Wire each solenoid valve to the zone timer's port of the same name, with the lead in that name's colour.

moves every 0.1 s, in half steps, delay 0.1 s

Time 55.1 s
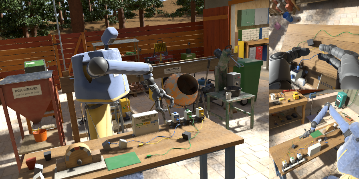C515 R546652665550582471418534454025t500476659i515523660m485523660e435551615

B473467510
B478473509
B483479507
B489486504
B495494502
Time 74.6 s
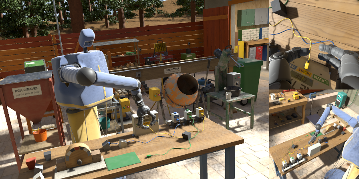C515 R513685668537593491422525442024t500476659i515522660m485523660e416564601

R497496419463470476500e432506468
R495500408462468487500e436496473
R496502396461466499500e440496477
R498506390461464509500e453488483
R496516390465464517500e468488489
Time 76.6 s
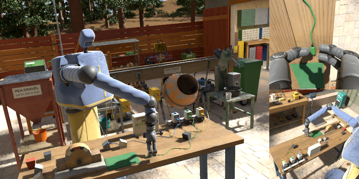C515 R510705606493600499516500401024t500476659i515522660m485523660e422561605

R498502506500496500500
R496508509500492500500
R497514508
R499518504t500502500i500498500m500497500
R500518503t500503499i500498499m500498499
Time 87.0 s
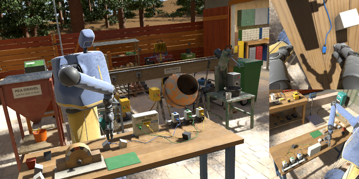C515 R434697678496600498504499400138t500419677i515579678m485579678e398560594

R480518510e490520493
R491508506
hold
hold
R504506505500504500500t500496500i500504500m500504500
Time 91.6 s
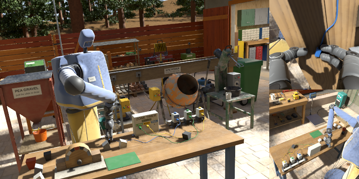C515 R432711681493600500501500400036t500470657i515527659m485529659e403574594

Rm500498501
Ri500502501
hold
hold
hold
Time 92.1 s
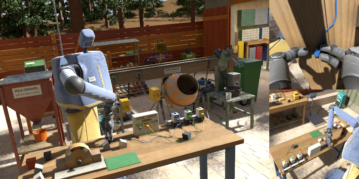C515 R432711681493600500501500400032t500472659i515526660m485527660e403574594

hold
R500498497499504502500e492496497
R500500493499508502500e486498495
R501502491500512500500e479500492
R503502492500514500500
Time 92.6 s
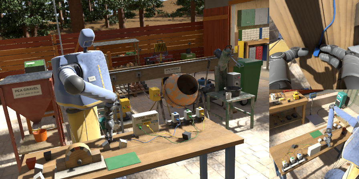C515 R432711680493600500497500400032t500472659i515526660m485527660e401573594

R507498493500514500500
R509500494500512500500t500504500i500496500m500496500
R507500497498508499500t500505500i500495500m500495500
Ri500495500m500495500
R499500504500500500500t500503500i500495500m500495500
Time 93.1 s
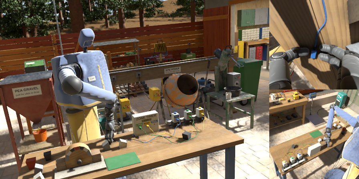C515 R434712678493600501487500401025t500476658i515523660m485523660e400573593

Rt500502500i500495500m500495500
R500500503t500503500i500495500m500495500
R500502503t500503500i500495500m500495500
Rt500504500i500495500m500495500
Rt500504500i500495500m500495500
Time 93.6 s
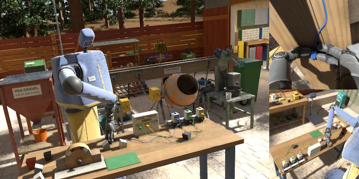C515 R434712678493600501487500401014t500480659i515516660m485516660e400574593

Rt500499500i500495500m500499500
Ri500495500
Ri500494499m500501499
R499496502i500494499
R499494502i500498500
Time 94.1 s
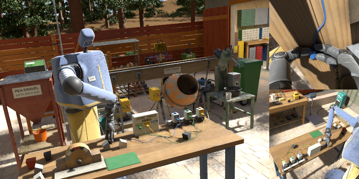C515 R434712678493600501487500401012t500479659i515510661m485515660e400574593

R500492503t500510496i500495497m500493497
R500488503t500517491i500489493m500487494
R503478500500504500500t500522487i500484489m500482491
R506468495498508499500
R513462489494516491500
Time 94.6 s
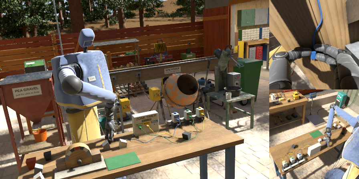C515 R435709677493600501485500401007t500482658i515509660m485514659e398570592

R522460484490524480500
R533460482487528471500t500521487i500483490
R544460480484532464500m500482491e479482495
R555464483485534459500e490490497
R564468487489532457500e498504499
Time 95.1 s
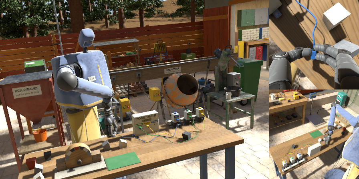C515 R444698672517598490460497408007t500482659i515509660m485514660e394565592

R574472490493532455500e501514498
R586474491498534454500e498524496
R598476494506534458500e487532493
R609478500514534463500e486534492
R618482504520532472500e495528496
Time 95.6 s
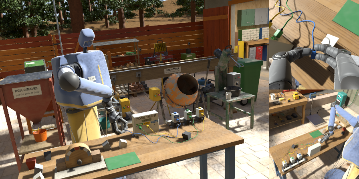C515 R471691668549584479433521429007t500482659i515509660m485514660e397569592

R622486509524528480500e502522501
R624490516528528486500
R622494522529526494500
R622498527530522507500
R621502531530520520500
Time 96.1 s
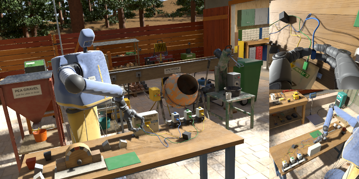C515 R501689671552584485421541454007t500482659i515509660m485514660e410572597

R609506534526512536500e597484551
R592508537520504547500
R569508538518500547500
R545510533514500542500
R526510529510500534500
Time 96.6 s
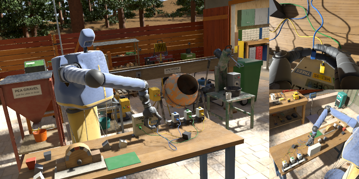C515 R526692681516599502407516467007t500482659i515509660m485514660e438569614

R515510531507500527500
R504510528504500518500
R500510524501500508500
R497506515
hold
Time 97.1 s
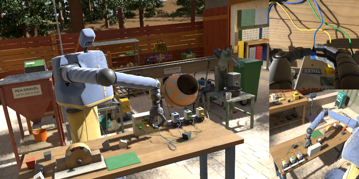C515 R528695687498600507405500468007t500482659i515509660m485514660e447572622

hold
R497498510
R495498516
R496498519
R496496519
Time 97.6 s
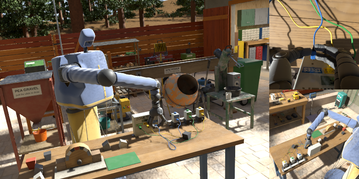C515 R527696689498600507405500468007t500482659i515508660m485514660e448572622

R495496516
R495498514
R496498512
R496498512
R495498516
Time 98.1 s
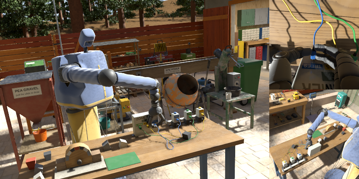C515 R526695693498600507405500468007t500482659i515508660m485514660e449573623

R494498523
R491498526499498502500
R492498529
hold
hold
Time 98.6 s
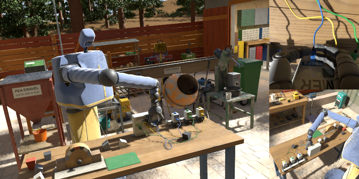C515 R525695695497600506405500468007t500482659i515509660m485514660e450572624

R495500514
R498500506
R500500503
R500500500
hold
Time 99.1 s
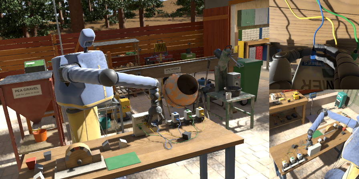C515 R525695695497600507406500467007t500482659i515509660m485514660e450573624

R502500501
hold
hold
R499500504
hold
R499498504t500515491i500490493m500488493
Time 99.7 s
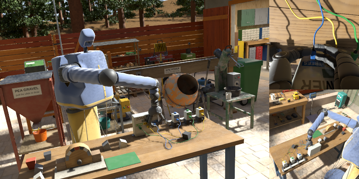C515 R526695695497600507406500467007t500482659i515509660m485514660e450573624

Rt500504497i500502498m500499498
R500494503t500497500i500511500m500506500
R500490500t500499500i500508500m500503500
R502480494498500496500t500494501i500512501m500507500
R504468488497500493500t500495500i500507500
R505454476495502486500t500496500i500504500m500504500e474466478
